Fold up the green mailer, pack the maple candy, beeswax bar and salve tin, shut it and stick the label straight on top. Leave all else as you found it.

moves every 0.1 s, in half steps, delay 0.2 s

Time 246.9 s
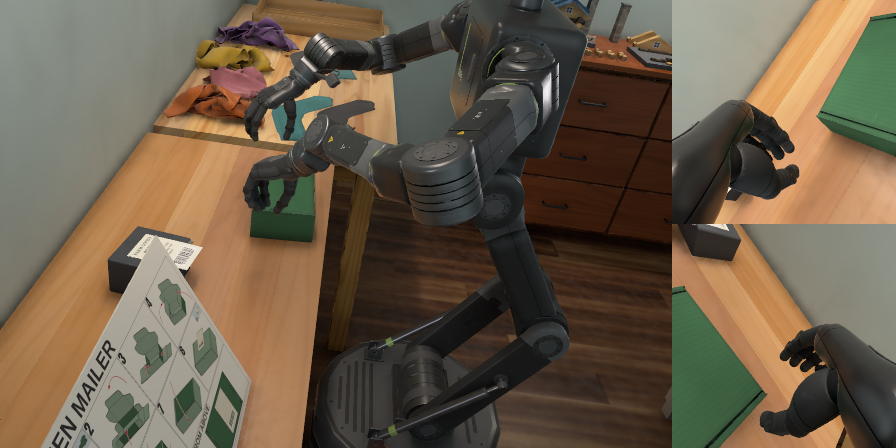C532 R481658589494600497410493457064t514507624i521586625m504587625r487587622l472588610e549626667 L488662517494600504585507448013t515467624i521439625m504439625r488439622l473436609e548595435

L462510420540488528500m500495500r500495500
L466506425540490528500
L475504443533492524500
L481502460524494519500
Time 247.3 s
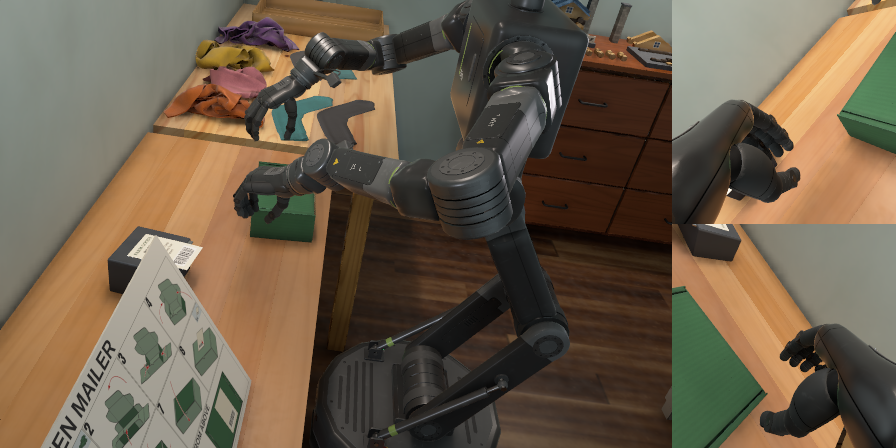C532 R482658589494600497410493457064t514507624i521586625m504587625r487587622l472588610e549626667 L483663509482596520586525455022t515472624i521435625m504434625r488434622l473432609e558596430

L485500471518496515500
L483498472516496515500
L484498474517496517500
L482500470519494516500
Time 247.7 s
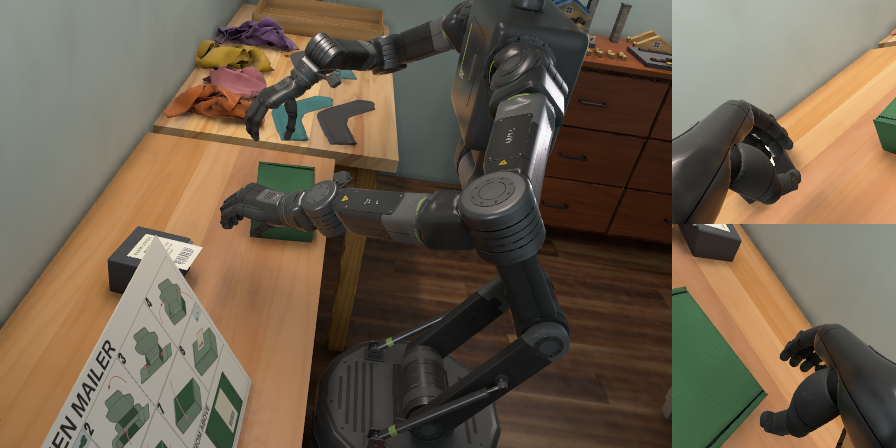C532 R482658589494600497410493457064t514507624i521586625m504587625r487587622l472588610e549626667 L478663500468588536582545465024t515473624i521434625m504434625r488433622l473431609e568602427

L481500466520494518500
L480498465520494520500
L476494458523494528500e549600550
L472492455525492531500e541604564
